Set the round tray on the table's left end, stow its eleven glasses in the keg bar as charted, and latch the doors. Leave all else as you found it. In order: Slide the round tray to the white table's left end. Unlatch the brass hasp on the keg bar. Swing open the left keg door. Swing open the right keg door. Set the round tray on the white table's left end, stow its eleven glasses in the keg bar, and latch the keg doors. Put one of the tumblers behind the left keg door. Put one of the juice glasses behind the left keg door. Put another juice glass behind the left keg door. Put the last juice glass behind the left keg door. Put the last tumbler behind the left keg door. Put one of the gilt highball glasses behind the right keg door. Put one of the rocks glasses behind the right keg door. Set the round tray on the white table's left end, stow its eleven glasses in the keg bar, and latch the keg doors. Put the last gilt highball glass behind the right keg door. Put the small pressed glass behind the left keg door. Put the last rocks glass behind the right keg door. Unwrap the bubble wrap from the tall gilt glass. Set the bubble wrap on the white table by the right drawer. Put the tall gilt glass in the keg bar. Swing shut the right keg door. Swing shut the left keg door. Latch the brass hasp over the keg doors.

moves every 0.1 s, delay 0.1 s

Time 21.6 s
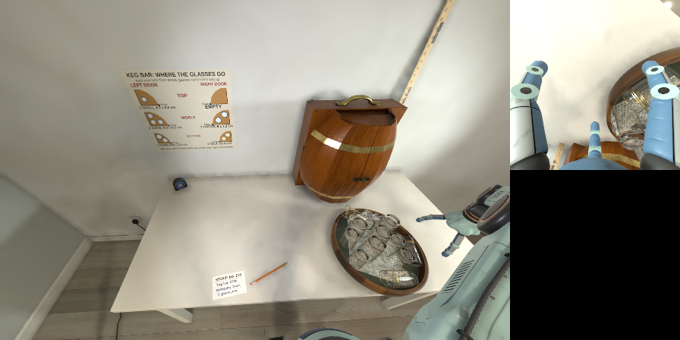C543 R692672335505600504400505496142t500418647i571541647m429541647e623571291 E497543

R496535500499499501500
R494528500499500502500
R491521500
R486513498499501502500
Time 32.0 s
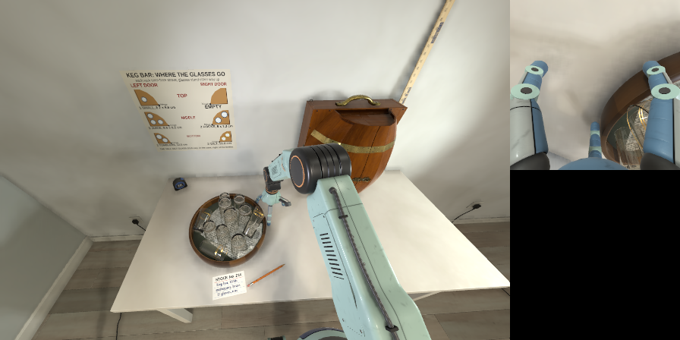C542 R517687379500600500408500460142t500418647i571540647m429541647e533562320 E497543

R475500487500502500500
R470501483500504500500i500505499m500505499
R465501479500504500500i499509499m499506499
R462501475500505500500i499511499m499507499
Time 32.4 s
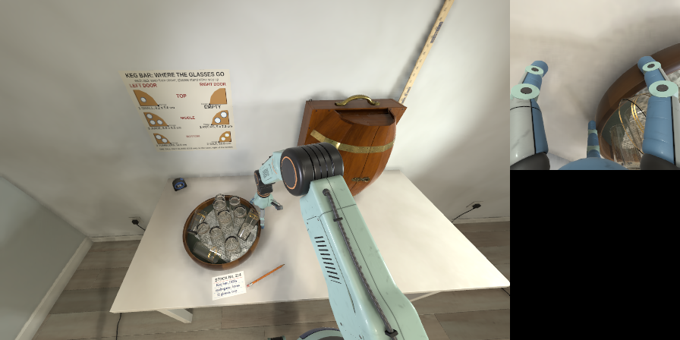C543 R507686373500600500407499463142t500418647i572532648m428534647e526560318 E497543

R462501472500507500500i499513498m499507498
R465501470500509499500i499514497m500508498
R468501469500510499500i499514497m500508498
R472501469500510500500i500515497m501508499
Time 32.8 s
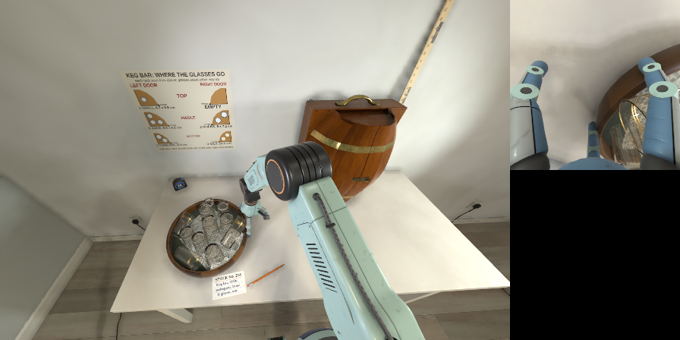C543 R493687361500600499404500473142t500418647i571536647m426538646e518557313 E497543

R475500470501511500500i501513497m503508499
R478500471501511500500i501513497m504508500
R480500473500510500500i501513497
R482500475500509500500m504506500
